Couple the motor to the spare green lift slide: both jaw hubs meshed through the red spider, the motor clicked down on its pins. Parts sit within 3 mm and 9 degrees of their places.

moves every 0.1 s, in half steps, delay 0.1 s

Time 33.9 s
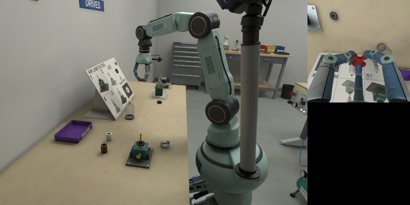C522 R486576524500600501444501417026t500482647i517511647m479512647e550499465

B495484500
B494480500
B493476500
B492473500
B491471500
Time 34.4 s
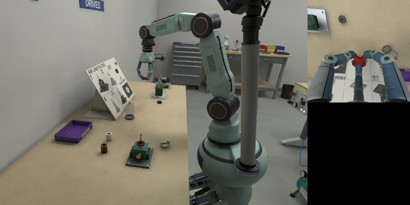C522 R491576533500600501444501417026t500482647i517511647m479512647e554499473

B490468500
Rt499508496i489493495m513494495 B489465500
B489464500
B489463500
B489462500
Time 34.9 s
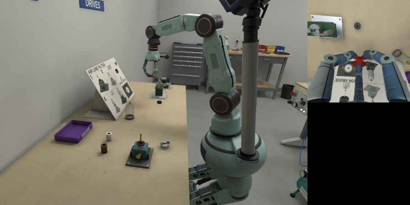C522 R499576551500600501444500417026t500482646i518511647m479513647e562499490

B489463500
B489464500
B489465500
B489467500
B490469500
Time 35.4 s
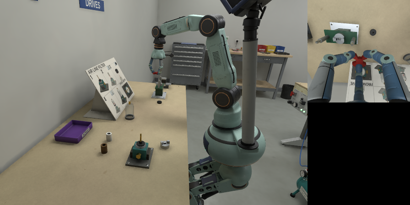C522 R508576570500600500444500417026t500482646i518511647m479513647e571499509

B491471500
B493475500
B494478500
B494482500
B495486500
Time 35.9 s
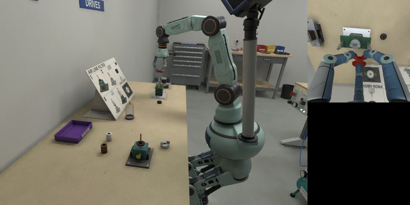C522 R514576583500600500444500417026t500482646i518511647m479513647e578499523

R500500498 B497490500
Rt499508497i488495495m512493495 B499495500
hold
hold
hold
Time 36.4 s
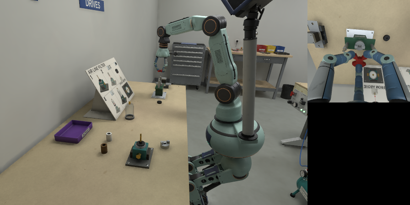C522 R516576586500600500444500417026t500482646i518511647m479512647e580499528

hold
R500514500
R500530500
R502542500498498500500
R502546500
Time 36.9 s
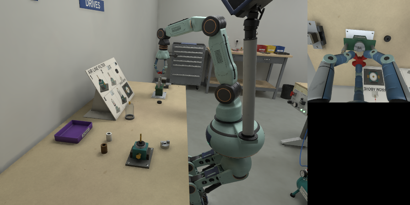C522 R516581586500600500444500417026t500482646i518511647m479512647e579499528

R500544500
R500538500
R500530500
R500522500
R500512500
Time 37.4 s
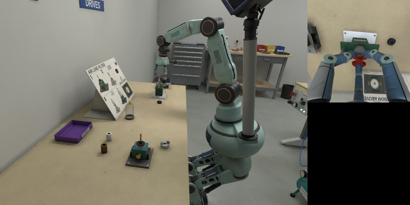C522 R516591586500600500444500417026t500482646i518511647m479512647e577501530

R500504500
hold
hold
R500502498512500496500
R499506496523500493500
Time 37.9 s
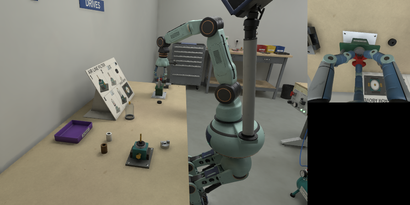C522 R516592586500600501444501417026t500482646i518511647m479512647e577501530

R499508494520498495500
R499508496512498498500
R499506496504500499500
R497502496498502500500
R500504500486500502500
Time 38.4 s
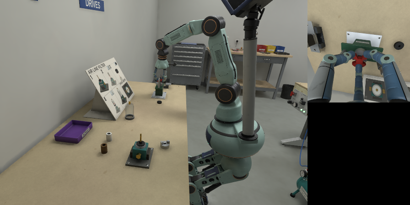C522 R516594585503599513445512417026t500482646i518511647m479512647e578500527

R501504506476500503500
R501508506480500503500
R501510504490500503500
R500512502
R500512500
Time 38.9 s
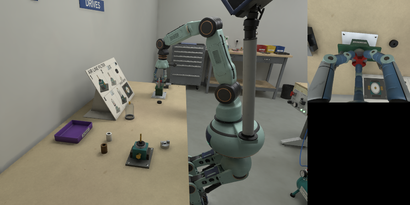C522 R516596586501600499445500417026t500482646i518511647m479512647e576501531

R500508500
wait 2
Rt499506497i492496496m510495496
Rt500502499i497498499m503498499
Rt500499500i501501500m499501500
Rt500497500i502502500m497502500
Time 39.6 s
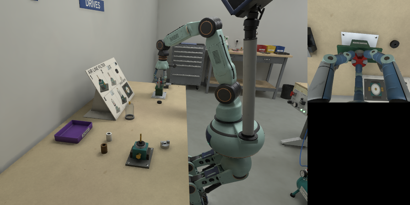C522 R516597586501600499445500417027t500481646i518511647m479513647e576502531

Rt500495500i504503500m496502500
Rt500486500i511506500m489506500
Rt500489500i509504500m489506500
Rm491505500
Ri501500500m501499500
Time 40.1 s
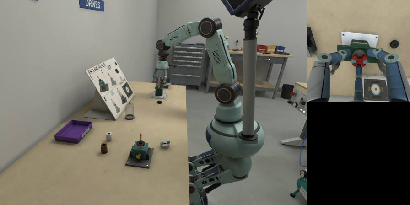C522 R516597586501600499445500417050t500469647i527516647m469518647e576502531

Rm504497500
Rm505497500
hold
hold
R500480500t500495500i504502500m496502500
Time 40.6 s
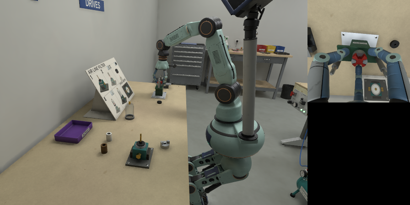C522 R516597586501600499445500417050t500467647i528516647m471517647e576502531

R500460500
R500442500m497502500
R499434496t500499500
R501438478
R502446455502502500500
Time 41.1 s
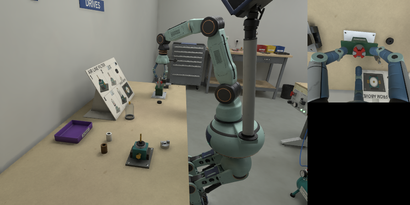C522 R516586586500600499445500417058t500462647i532518647m468518647e578500529

R501456431
R501466413502502500500
R499476401502502502500
R500484393502502502500
R496490394502502502500
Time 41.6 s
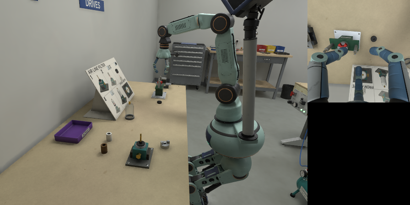C522 R516574566500600502443502418059t500462647i532518647m468519647e589496518

R492492394502502500500
R486496393502502500500
R480500396502502502500
R480502396500502502500
R484504391500504502500
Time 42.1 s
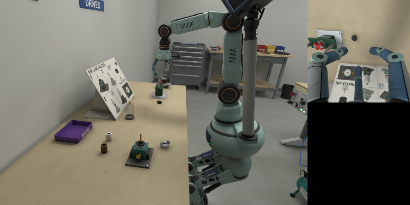C522 R513572537499600507442505419059t500462647i532518647m468519647e598494515

R490506392
R496508396500502502500
R500510395502502502500
R506512392
R512514392500502500500
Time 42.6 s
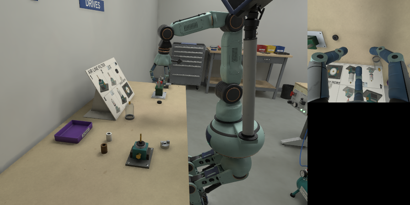C522 R511574508497599510439506421059t500462647i532518647m468519647e598494517

R516516395500504502500
R516518395502502502500
R516520395502502500500
R512524394500502500500
R508526394500502502500
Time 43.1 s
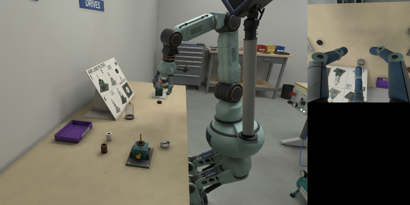C522 R516578479496599513438508422059t500462647i532518647m468519647e591495515

R505528397502502502500
R502530393
R498534395500502500500
R499540397502502502500
R499544401502502502500
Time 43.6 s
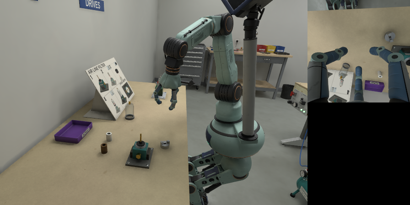C522 R517585451495599516436509424059t500462647i532518647m468519647e578500502

R500546409500502502500
R500552421500502502500
R499554434502502500500
R499552450500502500500
R500550466500502502500
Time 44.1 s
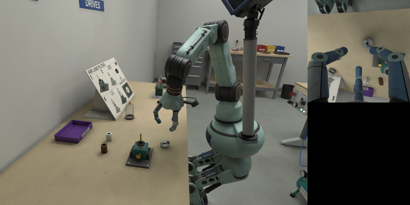C522 R517598428495598519434511425059t500462647i532518647m468519647e568508483

R499544480
R501536490
R499520496
R500506500
hold
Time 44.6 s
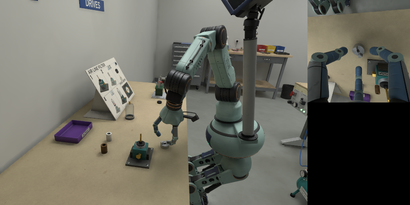C522 R517609422494598520433511426059t500462647i532518647m468519647e565513477

hold
R497514496
R495528493502502502500
R497536492
R499538496
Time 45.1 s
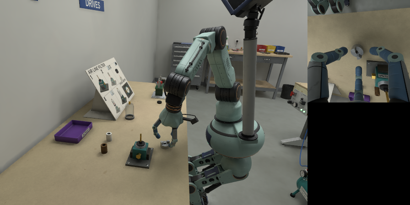C522 R517612422494598520433511426059t500462647i532518647m468519647e564514476

R500532500
R500524502
R500512500
hold
hold
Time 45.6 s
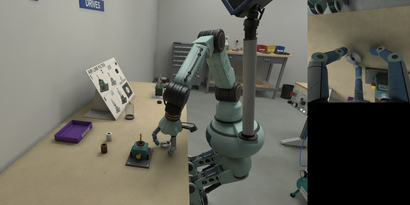C522 R517619421493598520433511427059t500462647i532518647m468519647e563517473

Rt500506500i495497500m506497500
R500500502t500511500m509495500
R499498504t500507500i495497500m505497500
Rt500505500i495497500m505497500
R498500502t500502499i497498499m503497499
R500500502t500505498i494497497m508494497
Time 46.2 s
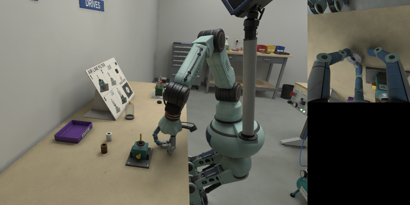C522 R517619422493598520433511427045t500470647i526515647m473516647e563516474

R500500502t500509497i491495496m511492495
R498498502i492495497m511492495
R498500502t500510497i494496498m510490496
Ri497498499m508489496
hold
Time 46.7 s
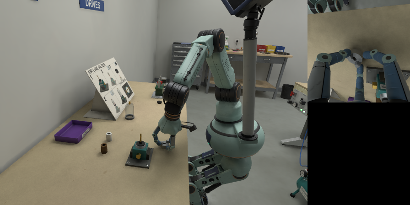C522 R516619422493598520433511427034t500471646i516509643m478517646e563516474

Rm507488496
R500496500
R500486500498500500500m506487496
R500476500492500499500
R501478504480502499500
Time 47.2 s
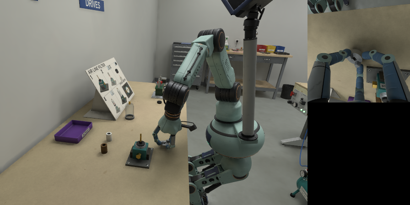C522 R516618422493598520433510427033t500471646i515508643m478517646e563516475

R501488506469506498500
R501494506463508497500
R499494504463506497500
R499494506463506495500
R499496506463506495500m506487496
